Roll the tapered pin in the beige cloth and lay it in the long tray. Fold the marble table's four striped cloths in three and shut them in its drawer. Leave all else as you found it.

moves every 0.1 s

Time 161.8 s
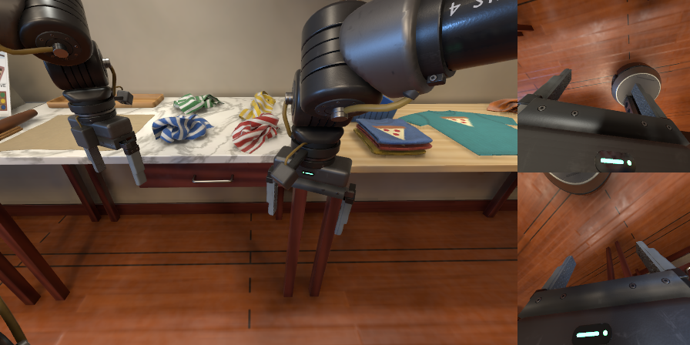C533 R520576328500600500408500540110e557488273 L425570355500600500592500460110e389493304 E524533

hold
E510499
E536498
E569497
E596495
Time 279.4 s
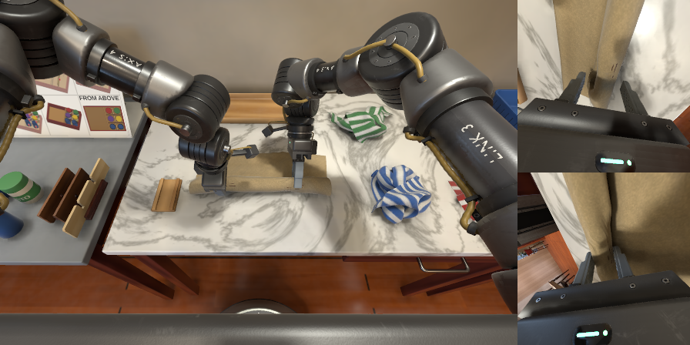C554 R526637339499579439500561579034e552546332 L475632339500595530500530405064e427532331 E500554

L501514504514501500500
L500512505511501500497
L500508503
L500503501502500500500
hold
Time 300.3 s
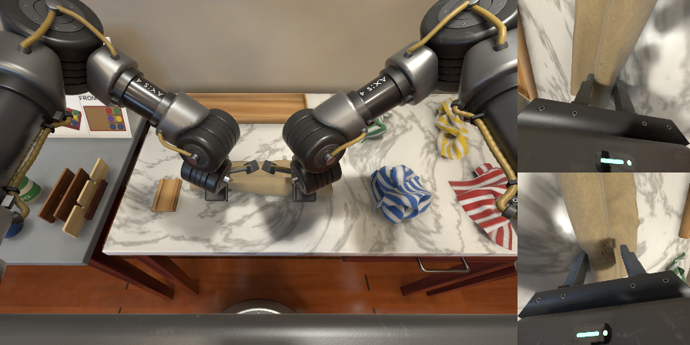C554 R525637341499589545500455589058e568537332 L475637341500589545500545411035e432538332 E500554

R500500499500500500497
hold
R500500500500500500497
hold
R500500500500500500497
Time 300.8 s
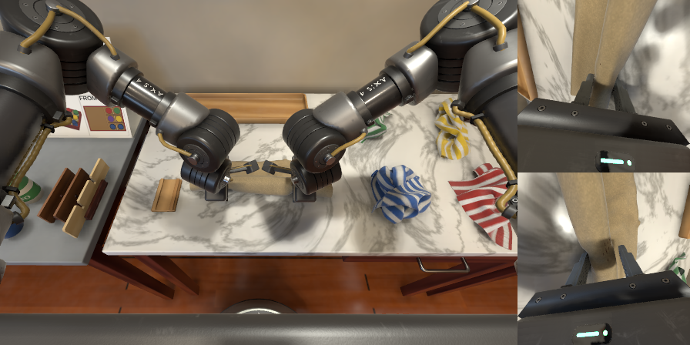C554 R525637340499589545500455589052e568537332 L475637341500589545500545411035e432538332 E500554

hold
R500499500500500500497
hold
R500500500500500500497
hold
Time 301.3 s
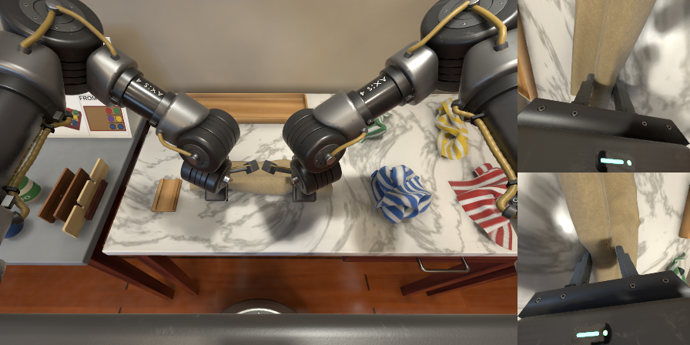C554 R525637340499590545500455590044e568537332 L475637341500589545500545411035e432538332 E500554

R500500500500500500497
hold
R500499500500500500497
hold
R500500500500500500497
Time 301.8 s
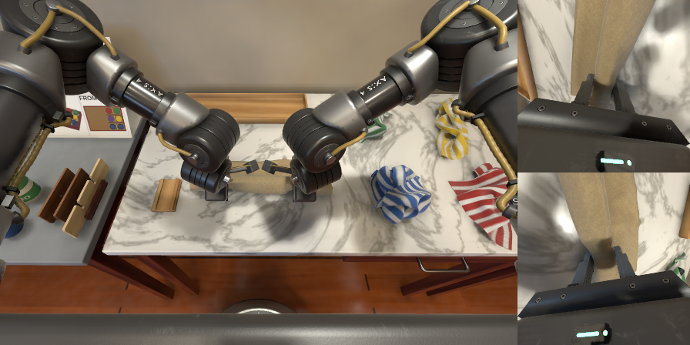C554 R525637340499590544500456590036e568537332 L475637341500589545500545411035e432538332 E500554

hold
R500500499500500500497
hold
R500500500500500500497
hold
hold
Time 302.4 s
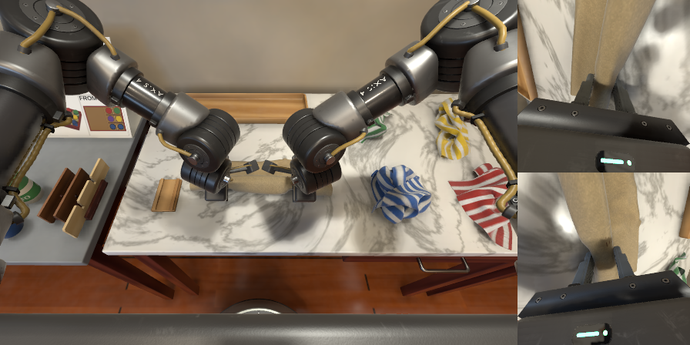C554 R525637340499590544500456590036e568537332 L475637341500589545500545411035e432538332 E500554

R501500500497500499500 L500500500496500500500
R501500500493500499500 L500499499492500500500
R500499500488500500500 L499499499488500500500
R500499499485500500500 L499499499485501501497
R501499499484501500497 L500498499484501500500
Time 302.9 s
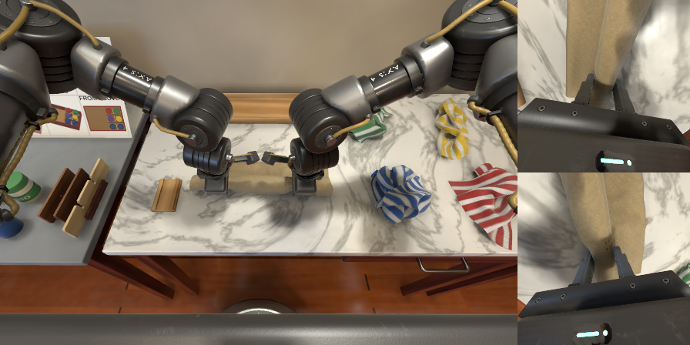C554 R526637340500596527500473596036e574536331 L475637341499596528499528404035e426537331 E500554

R500499499483501500500e509495498 L499498499483500500500
R500499499483500500500 L499499499483500500500
R500499499483500500497 L499499499483500500500
R501500499483500500500 L500499498483500500500
R501500499483500500500 L500500499483500500500
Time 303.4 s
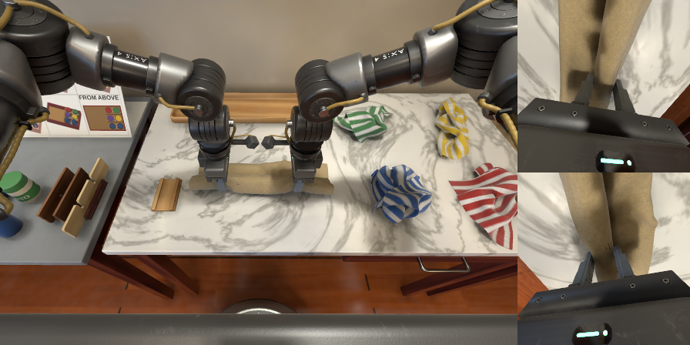C554 R526636340500600497501503600035e577535331 L475636340500600497499497400035e422538331 E500554

R501500499483500500500 L500500499483500500500
R500500499483500500500 L499499499483500501500e512502502
R500500499483500500497 L499499499483500501500
R501500498483500500500 L499500499483500500500
R501501498483500500500 L500501498483500500500
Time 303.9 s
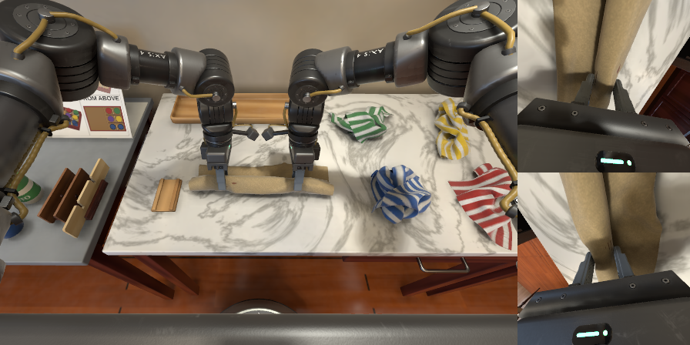C554 R525636339500594466501534594035e572539332 L475636340500594465499465406035e429541332 E500554

R501501499483500499497 L499500499483500501500
R501502499483500499500 L499500499483500501500
R501502498484500500497 L499501499484500501500e539509499
R501502499486500500500 L500501499487500500500
R501502499490500499500 L500499500490501500500
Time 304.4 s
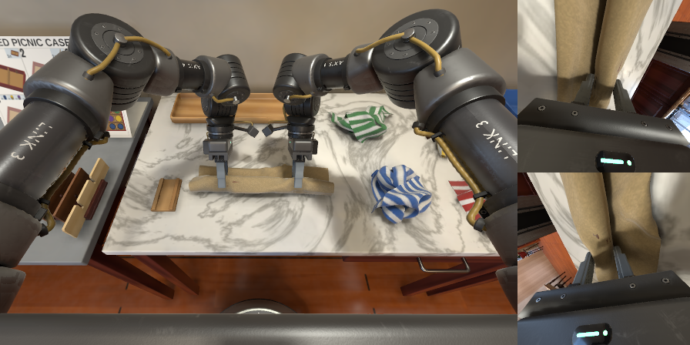C554 R525636339499580441501559580035e556545332 L475636339500581441500441419035e446546332 E500554

R500501499495499499500 L500499500
hold
hold
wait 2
R500502499500500500500
hold
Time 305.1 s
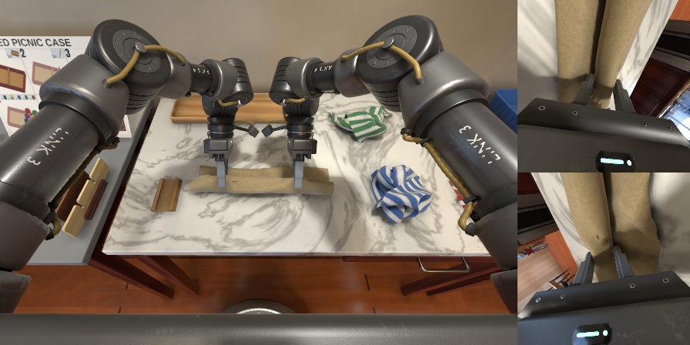C554 R526636339499579438501562579035e551546332 L475636339499579439499439421035e451547331 E500554

L501498499
L501497498499499500510
L501496498499499500507
L500496499500500500520
R501501500 L500495501503500500500e490490500
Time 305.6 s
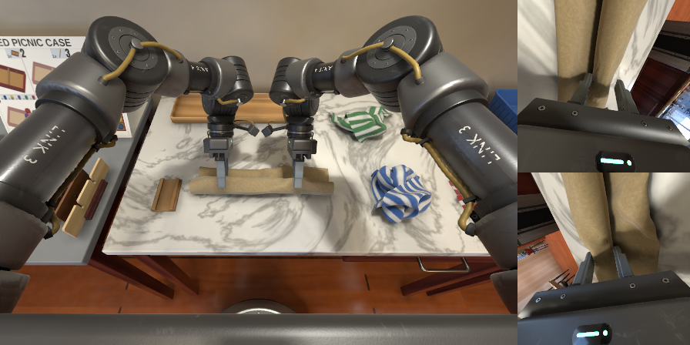C554 R525636339499579438501562579035e551546332 L475635339499579439500439421048e450547331 E500554

L500492504506500500522
R500501500 L499488508511500499500
L499488508514500500500
L500493504516500500500
L501498500517500500500
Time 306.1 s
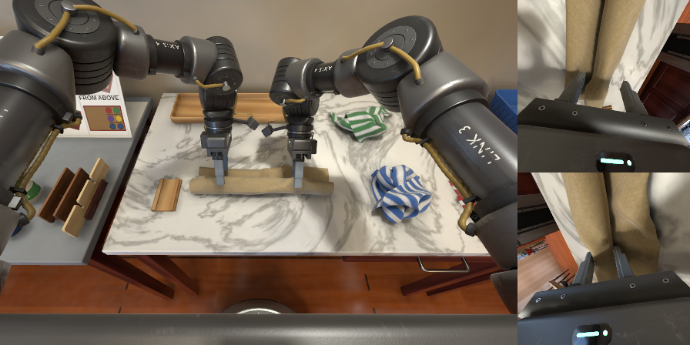C554 R525636339499579438501562579035e551546332 L475631341499591459500459409064e436538332 E500554

L500500499518500499500
L500500498518500499500
L500500497518500500500
L500500498518500500500
L501500498517500500500
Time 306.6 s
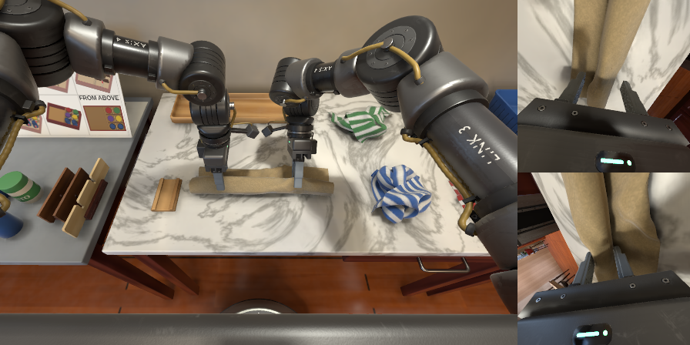C554 R525636339500579438501562579035e551546332 L475631340499600491500491400064e424534331 E500554

L500500498517500500500
L500500497518500500500e497494499
L500500497518500499500
L500499497518500500500
L500501499517500500500
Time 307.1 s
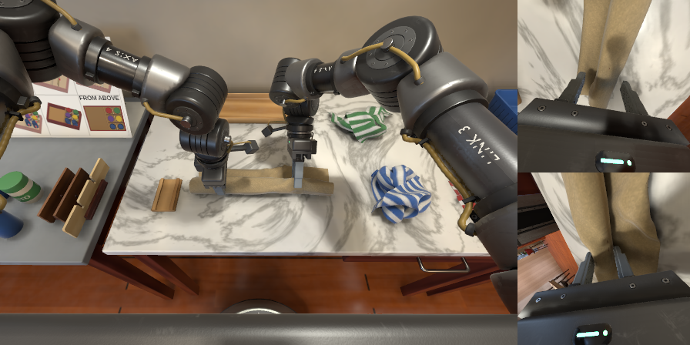C554 R526636339500579438501562579035e551547332 L475631339500597524500524403064e423532330 E500554

L500507502517500500500e518502502
L500512504515500500497
L500513505513500500500
L500512504509500500500
L500507502505500500500
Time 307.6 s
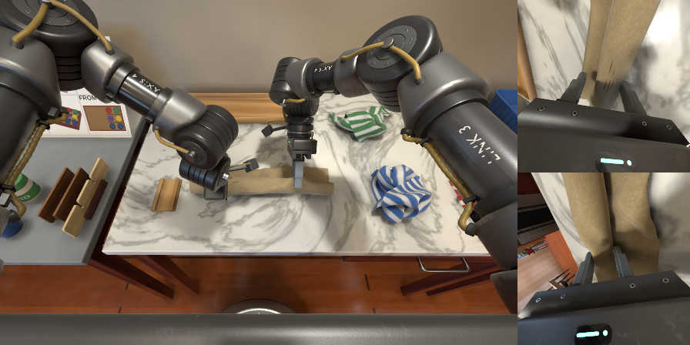C554 R525636339500579438501562579035e551546332 L475636341500590544500544410061e432536332 E500554

hold
hold
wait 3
L500500500500500500497
hold
hold
